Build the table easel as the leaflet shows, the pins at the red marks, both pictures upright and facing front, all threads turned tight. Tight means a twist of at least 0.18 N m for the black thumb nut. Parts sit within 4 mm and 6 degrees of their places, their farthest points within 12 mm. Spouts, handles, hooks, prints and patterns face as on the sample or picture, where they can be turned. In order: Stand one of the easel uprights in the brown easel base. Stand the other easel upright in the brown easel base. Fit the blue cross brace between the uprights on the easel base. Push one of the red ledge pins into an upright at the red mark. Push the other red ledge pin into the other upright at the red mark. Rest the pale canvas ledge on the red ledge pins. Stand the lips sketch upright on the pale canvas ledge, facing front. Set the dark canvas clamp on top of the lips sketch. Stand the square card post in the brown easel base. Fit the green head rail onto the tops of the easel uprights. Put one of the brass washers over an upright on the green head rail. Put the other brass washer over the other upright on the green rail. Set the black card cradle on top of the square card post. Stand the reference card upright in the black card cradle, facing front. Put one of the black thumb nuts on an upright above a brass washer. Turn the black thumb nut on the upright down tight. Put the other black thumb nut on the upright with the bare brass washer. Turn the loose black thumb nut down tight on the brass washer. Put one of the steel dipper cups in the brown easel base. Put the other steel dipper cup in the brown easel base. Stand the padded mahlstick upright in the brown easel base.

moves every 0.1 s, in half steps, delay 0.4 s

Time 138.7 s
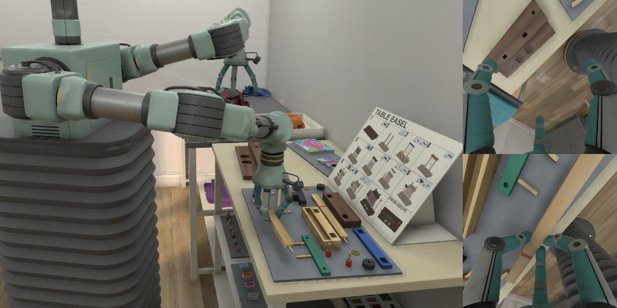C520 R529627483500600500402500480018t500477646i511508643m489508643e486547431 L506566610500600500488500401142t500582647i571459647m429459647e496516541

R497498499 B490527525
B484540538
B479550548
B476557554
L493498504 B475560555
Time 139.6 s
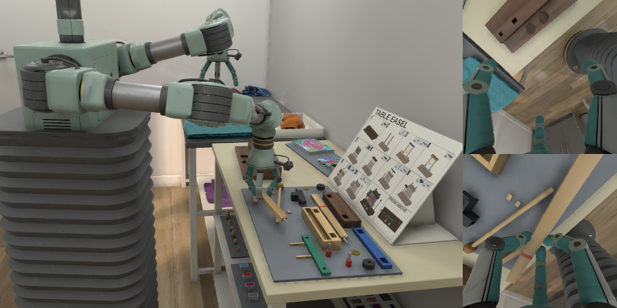C520 R524627522499600500406500467018t500477646i511508643m489508643e488546465 L486566645500600500501500400142t500582647i571459647m429459647e485517576

B496512512
hold
hold
hold
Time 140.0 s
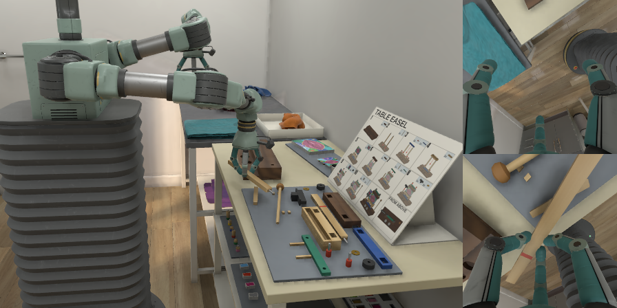C520 R514626561500600500411500455018t500477646i511508643m489508643e487547497 L459566677500600499514499401142t500582647i571459647m429459647e468516606

hold
R491492508499500498500
hold
hold
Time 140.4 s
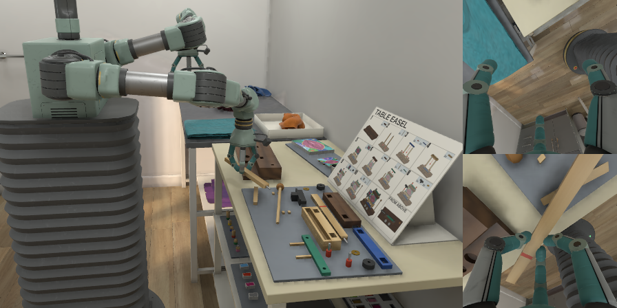C520 R513627565499600500412500453018t500477646i511508643m489508643e486547502 L456566680500600500516500401142t500582647i571459647m429459647e465516611

hold
hold
hold
hold
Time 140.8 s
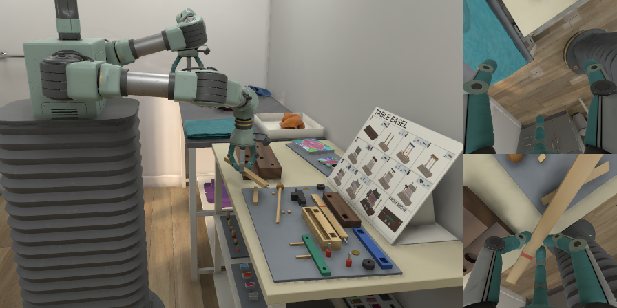C520 R513626566500600500412500453018t500477646i511508643m489508643e486546503 L455566681500600500516500401142t500582647i571459647m429459647e465516612

hold
hold
Re499484510
Re500470519
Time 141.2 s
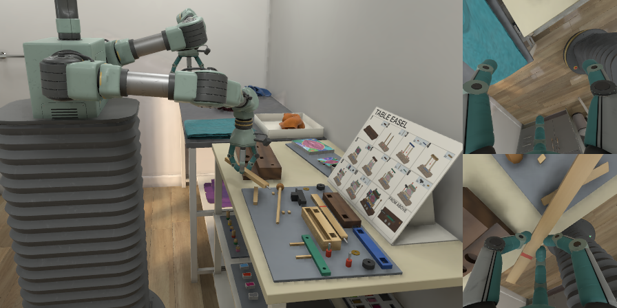C520 R513627565500600500412500453018t500477646i511508643m489508643e486546503 L456566680500600500516500401142t500582647i571459647m429459647e465516612

Re499456524 Le500500500
Re497454528 Le500500500
Re496454531
Re493452530
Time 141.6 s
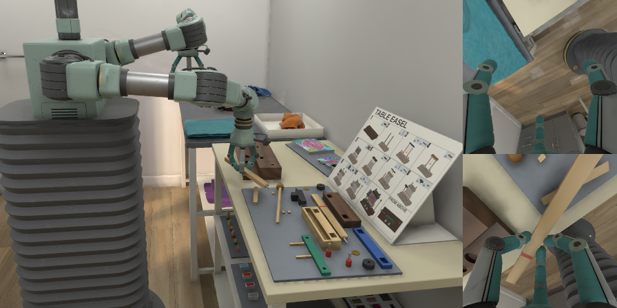C520 R513627565500600500412500453018t500477646i511508643m489508643e486546503 L456566681500600500516500401142t500582647i571459647m429459647e465516612

hold
hold
hold
hold
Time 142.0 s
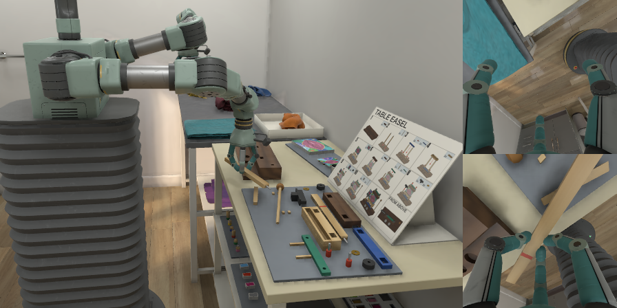C520 R513627565500600500412500453018t500477646i511508643m489508643e486538507 L456566680500600500516500401142t500582647i571459647m429459647e465516612

R507488493509488499500
R519478493521472499500
R533462493539450494500
R544452498555432489500
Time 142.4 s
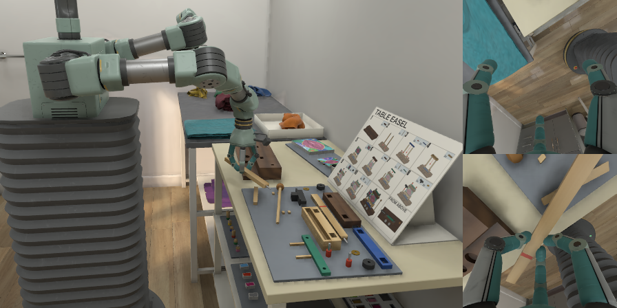C520 R513627565500600500412500453018t500477646i511508643m489508643e485534509 L456566681500600500516500401142t500582647i571459647m429459647e465516612

R548446508566424481500
R547448518571424474500
R542452528575430464500
R535454537575436457500
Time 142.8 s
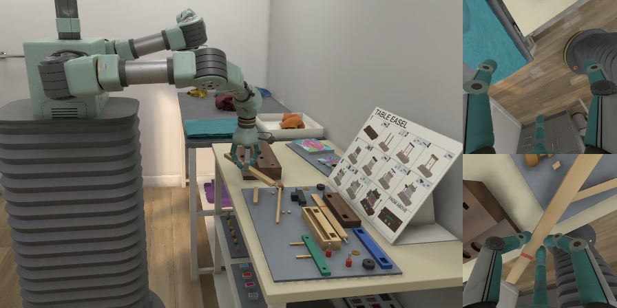C520 R516623565500599513421508439018t500477646i511508643m489508643e486534503 L456566681500600500516500401142t500582647i571459647m429459647e465516612

R532456546576446447500
R528458551576454440500
R524460556573468432500
R521462560570480427500
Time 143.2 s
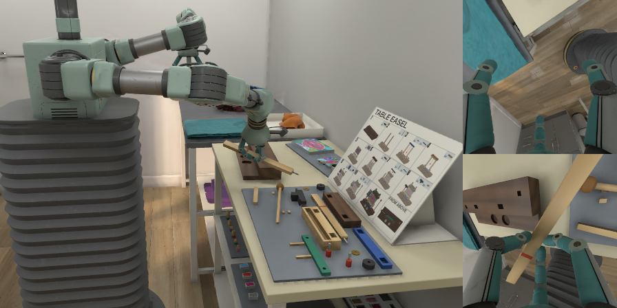C520 R524615570501587550455545423018t500477646i511508643m489508643e486541486 L456566680500600500516500401142t500582647i571459647m429459647e465516612

R520464561564496422500
R517466565558508416500
R516470566547524413500
R510470565537534417500
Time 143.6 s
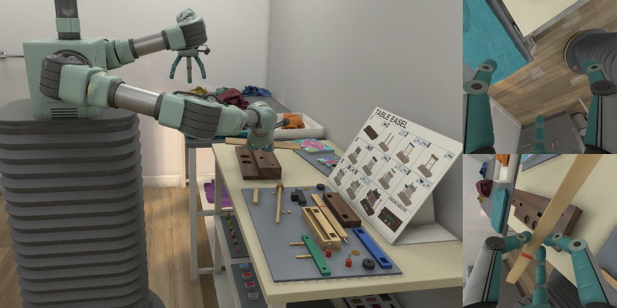C520 R529608579509557581494582443018t500477646i511508643m489508643e482559476 L456566680500600500516500401142t500582647i571459647m429459647e465516612

R504474554525538432500
R500478540516534450500
R498482527507530462500
R500488519502528470500
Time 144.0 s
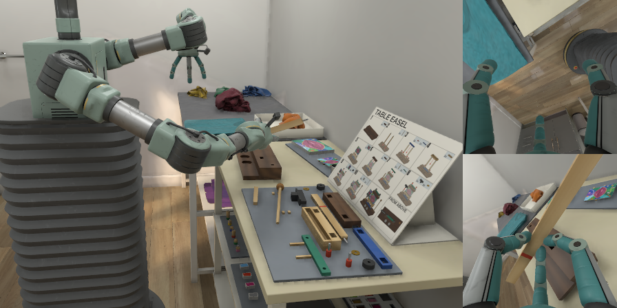C520 R534602590531521593534589468018t500477646i511508643m489508643e475580477 L456566680500600500516500401142t500582647i571459647m429459647e465516612

R498490520501526471500
R500488526497536466500
R498486537489554457500
R496486545474570452500
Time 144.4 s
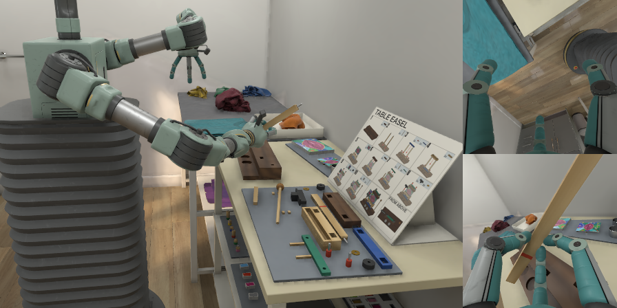C520 R536599597552501586552579467018t500477646i511508643m489508643e476581483 L456566680500600500516500401142t500582647i571459647m429459647e465516612

R491490546461582454500
R487492539448584462500
R481496533438584473500
R476496522431576485500
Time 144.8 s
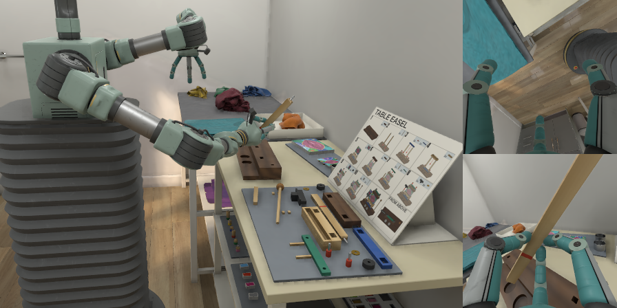C520 R536597601568491573558566453018t500477646i511508643m489508643e476583491 L456566680500600500516500401142t500582647i571459647m429459647e465516612

R471498514429568493500
R472498504438554499500
R477498498452538502500e471494573
R485498495472524504500e484492546
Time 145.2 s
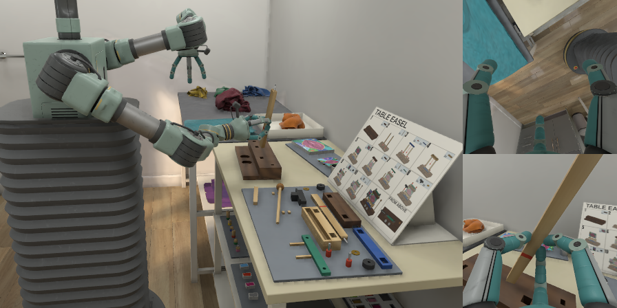C520 R536596607592491538539536415018t500477646i511508643m489508643e470590513 L456566681500600500516500401142t500582647i571459647m429459647e465516612

R492498495485512502500
hold
hold
hold
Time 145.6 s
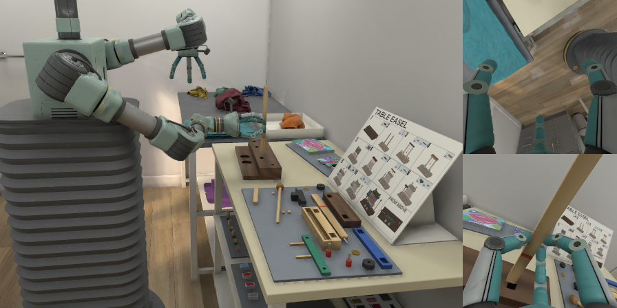C520 R532597608599499511511504401018t500477646i511508643m489508643e463592530 L456566681500600500516500401142t500582647i571459647m429459647e465516612

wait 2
R500502496503494498500
R500508496506490494500
R500510493
hold
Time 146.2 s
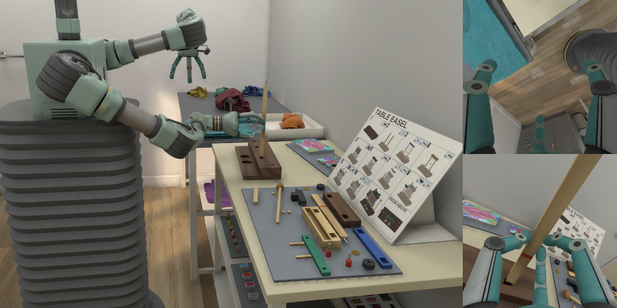C520 R532597607600500508508500400018t500477646i511508643m489508643e462591533 L456566681500600500516500401142t500582647i571459647m429459647e465516612

R498500497
hold
hold
hold
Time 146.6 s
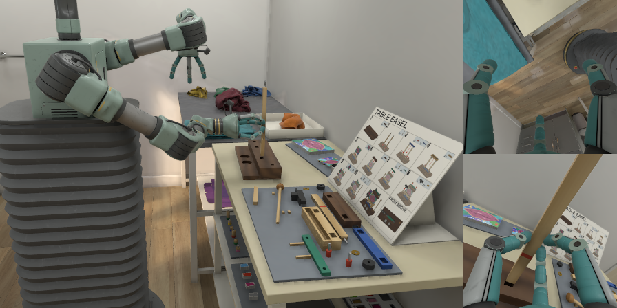C520 R532599607599497512512502401018t500477646i511508643m489508643e463592531 L456566681500600500516500401142t500582647i571459647m429459647e465516612

hold
R495500496
R492504495
R493506497
R496506498
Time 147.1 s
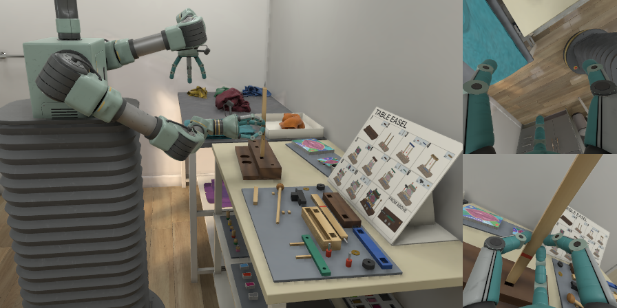C520 R532599607599497512512502401018t500477646i511508643m489508643e463592531 L456566681500600500516500401142t500582647i571459647m429459647e465516612

R501504497
R501504497
hold
R498504497
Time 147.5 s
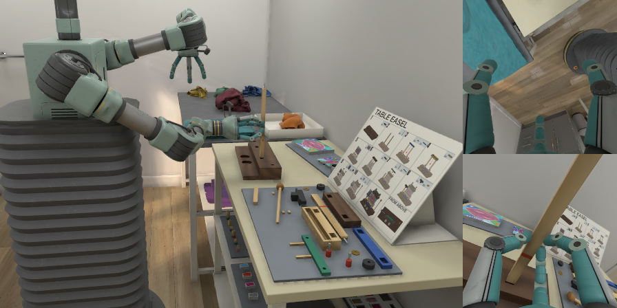C520 R531600607599497512512502401018t500477646i511508643m489508643e462592531 L456566681500600500516500401142t500582647i571459647m429459647e465516612

R498506497
R498510497
R498514497
R499516498
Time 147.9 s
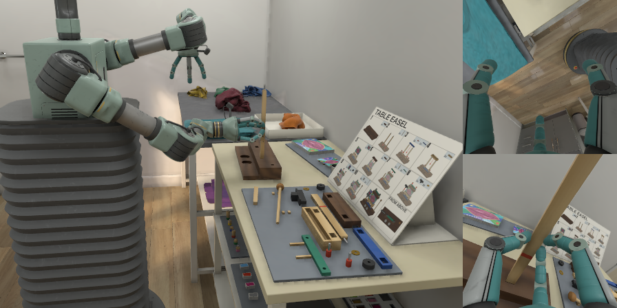C520 R531601607599497512512502401018t500477646i511508643m489508643e462593531 L456566681500600500516500401142t500582647i571459647m429459647e465516612

hold
hold
hold
R498504497
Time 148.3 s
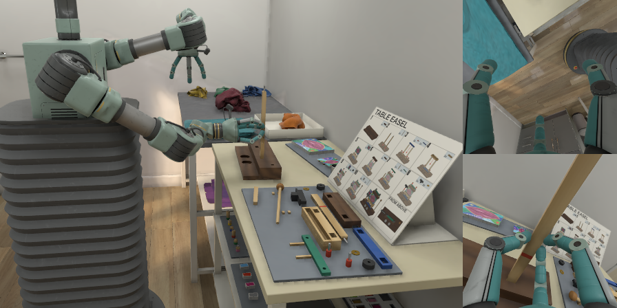C520 R531602607599497512512502401018t500476646i512508643m489508643e462593531 L456566680500600500516500401142t500582647i571459647m429459647e465516612

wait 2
R498510497
R498518497
R498528497
R497534495
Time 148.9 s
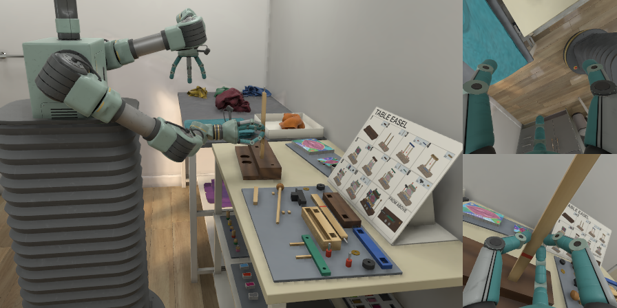C520 R531604607599497512512502401018t500476646i512508644m489508643e461593531 L456566681500600500516500401142t500582647i571459647m429459647e465516612

R497538495
R497538495
R498536497
R498530497
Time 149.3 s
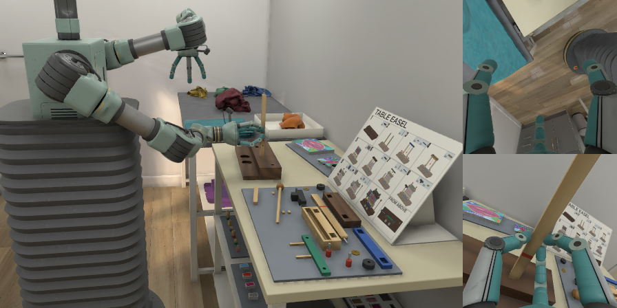C520 R531606607599496512512502401018t500476646i512508644m489508643e461594532 L456566681500600500516500401142t500582647i571459647m429459647e465516612

R498522497t500520490i501489497m498487497
hold
hold
hold
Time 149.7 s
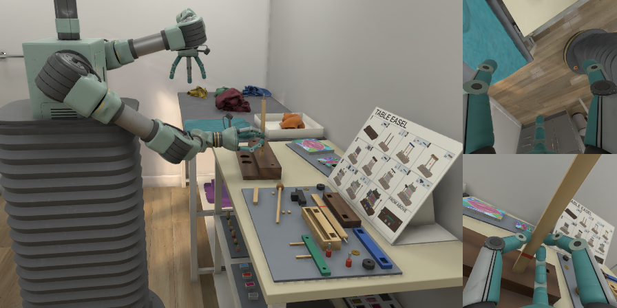C520 R531611607599496512512502401018t500476646i512508644m489508643e459595533 L456566681500600500516500401142t500582647i571459647m429459647e465516612

hold
R498502497t500511496i498495499m500496500
R498496497500500500500t500499500i499500500m500500501
Rt500498500i501501500m498500500
R498494497t500497500i502501500m497501500
Rt500497500i504501500m495501500
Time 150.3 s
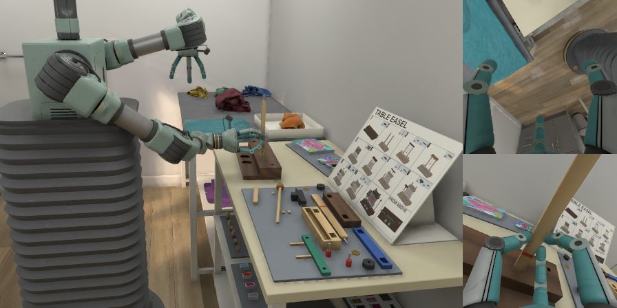C520 R531612607599496512512502401019t500476646i514508644m490508643e458596534 L456566680500600500516500401142t500582647i571459647m429459647e465516612

Rt500496500i507503501m490504501
Rt500498500i507504501m490504502
Ri506504502m491503503
Rt500501500i504502501
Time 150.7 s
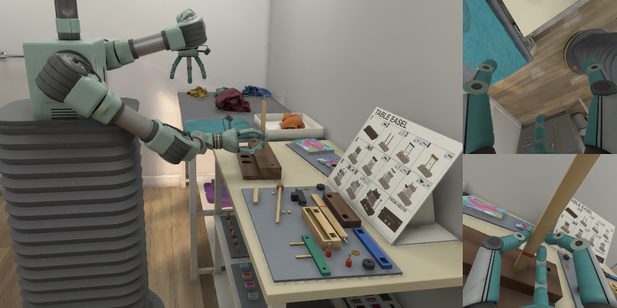C520 R531612607599496512512502401023t500473647i515509644m489510643e458596533 L456566681500600500516500401142t500582647i571459647m429459647e465516612

Ri503501501m497501501
R489496498500500504500m498501500 L498488497
R472494494498500515500i501501500 L498472497
R450484482506498527500 L498448497
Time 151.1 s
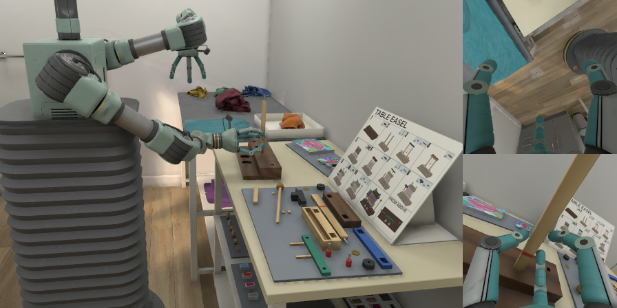C520 R531612607599496512512502401038t500470647i522513646m479513645e458596533 L456566681500600500516500401142t500582647i571459647m429459647e465516612

R435470461519496538500 L498424497
R439448434546492535500 L496420498
R462426410577488524500 L496430498
R484412404601482517500 L496454498
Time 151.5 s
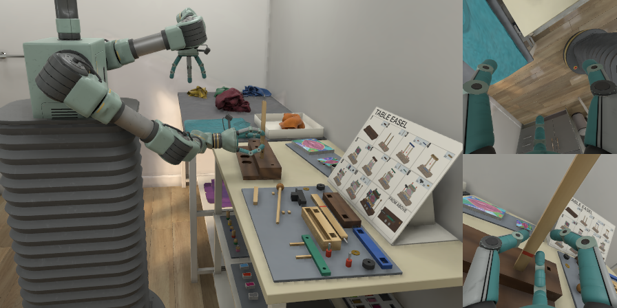C520 R530612607599498512512502401041t500471647i525514646m475514646e458596532 L456565681500600500516500401142t500582647i571459647m429459647e465515612

R496410415611472517500
R493418436609464526500
R485428455604456536500
R475440468593452550500 L498498497
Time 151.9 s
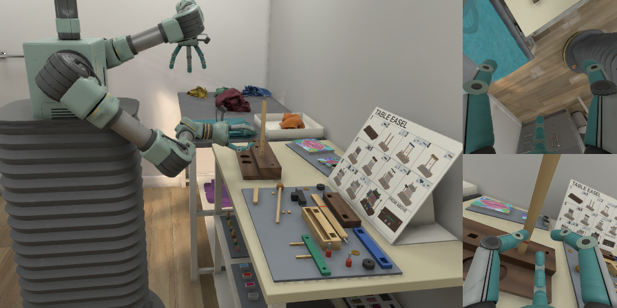C520 R521606599597514517514524404042t500471647i525514646m475515646e459602519 L456554681500600500516500401142t500582647i571459647m429459647e462507612

R467452474580450563500
R460466474566452574500
R454480472554456584500
R450492466542462592500
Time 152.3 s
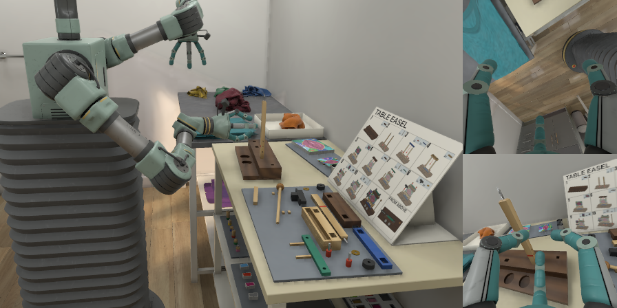C520 R520593588591509541520576439042t500471647i525514646m475515646e461604496 L456551681500600500516500401142t500582647i571459647m429459647e461505612

R445500459530470599500
R443508448517478605500 L497498499
R440512436505488608500
R440516424493500609500
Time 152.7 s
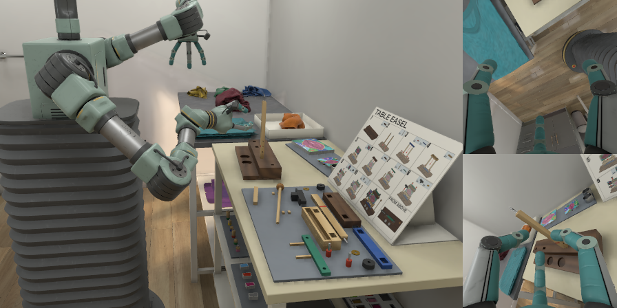C520 R513588585571517568497598479042t500471647i525515646m475515646e463600479 L456551680500600500516500401142t500582647i571459647m429459647e461505612

R441518412483510608500
R445518402475522606500
R449516390467534601500
R454510380459546595500
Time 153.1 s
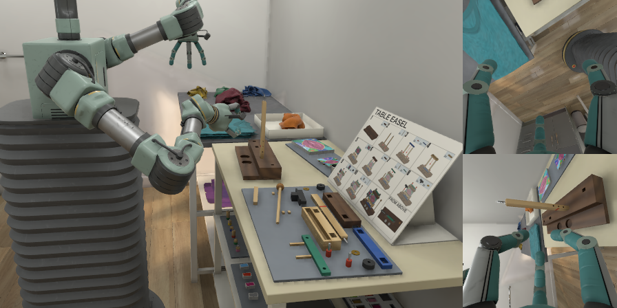C520 R504589578545539581446584490042t500471647i525515646m475515646e467587464 L456551680500600500516500401142t500582647i571459647m429459647e461505612

R460506369453556587500
R465498363451568579500
R471492357448578571500
R473484353447588562500
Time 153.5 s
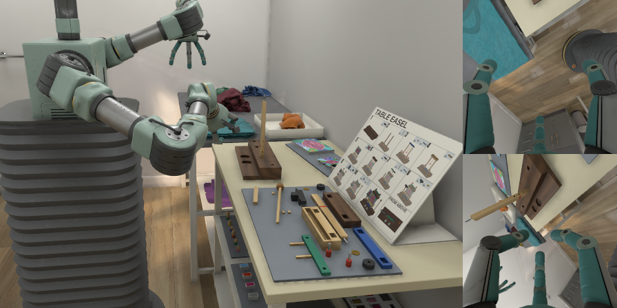C520 R494593563520565573408538492042t500471647i525515646m475515646e470570453 L456551680500600500516500401142t500582647i571459647m429459647e462505612

R477476351448596552500
R478470350450606541500
R479464352452612533500
R476458354457618525500
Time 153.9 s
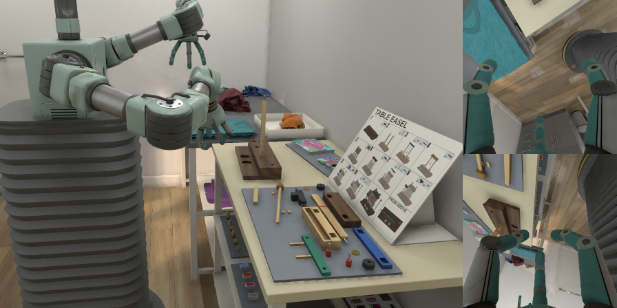C520 R488594541506587549403493523042t500471647i525515646m475515646e469552444 L456551680500600500516500401142t500582647i571459647m429459647e462505612

R473452356461624517500
R467448358467628511500
R459444360474630507500
R453446374483622506500
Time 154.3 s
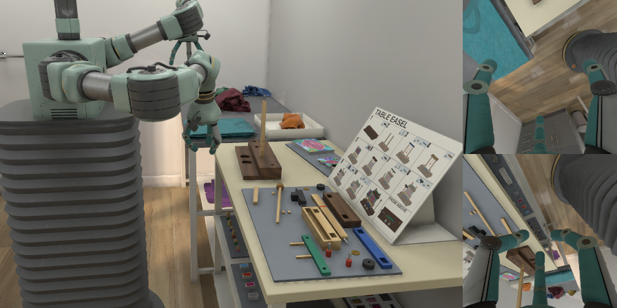C520 R484590516501597523435483574042t500471647i525515646m475515646e463536435 L456551680500600500516500401142t500582647i571459647m429459647e462505612

R449450390490610504500
R455462415494586502500
R466472439496560500500
R477482465498536501500
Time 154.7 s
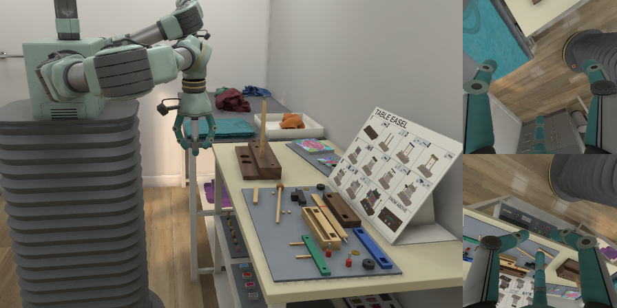C520 R478583493500600504500496600042t500471647i525515646m475515646e451525425 L456551680500600500516500401142t500582647i571459647m429459647e462505612

R489490483498518501500
hold
hold
hold
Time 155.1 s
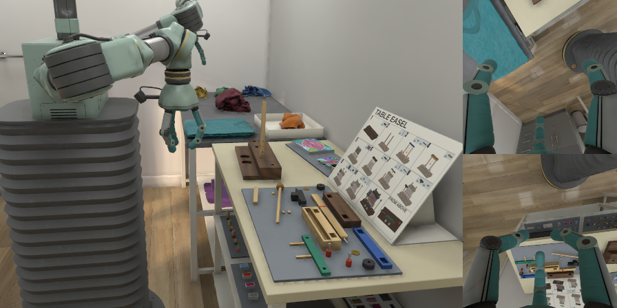C520 R471576477500600501551499586042t500471647i525515646m475515646e436525416 L456551680500600500516500401142t500582647i571459647m429459647e462505612

hold
R497496502
hold
R496496505 L495496503
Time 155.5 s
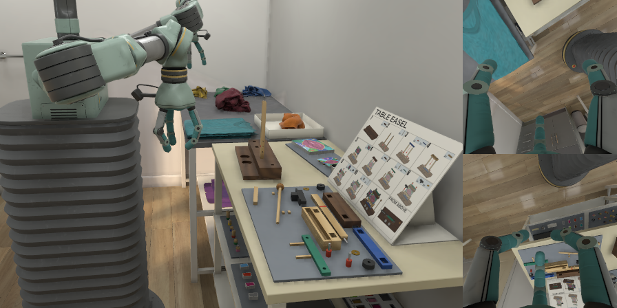C520 R470575475500600500558500581042t500471647i525515646m475515646e434525415 L456551680500600500516500401142t500582647i571459647m429459647e462505612

R496496505
hold
hold
hold
hold
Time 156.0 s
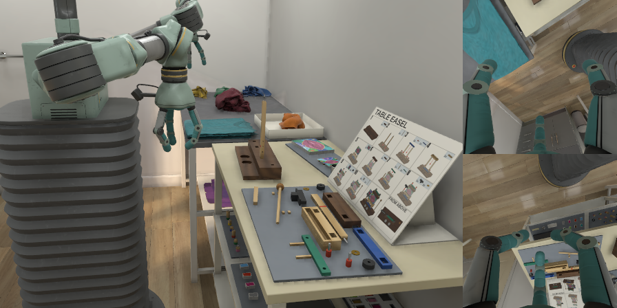C520 R469575475500600500558500581042t500471647i525515646m475515646e434525415 L456551680500600500516500401142t500582647i571459647m429459647e462505612

B503497497
B509491492
R500498500 B517483485
B525475478
B532467471
B537460466
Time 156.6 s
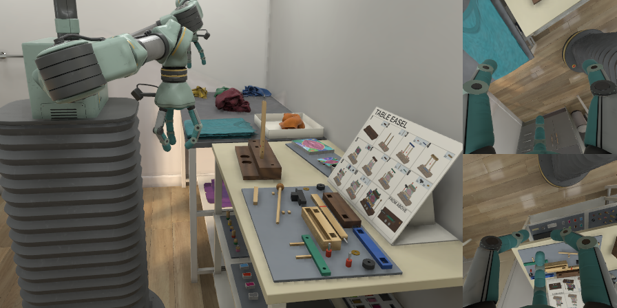C520 R469575475500600500558500581042t500471647i525515646m475515646e434525415 L456550680500600500516500401142t500582647i571459647m429459647e462505612

B542455461
B546451457
B549448454
B550446453
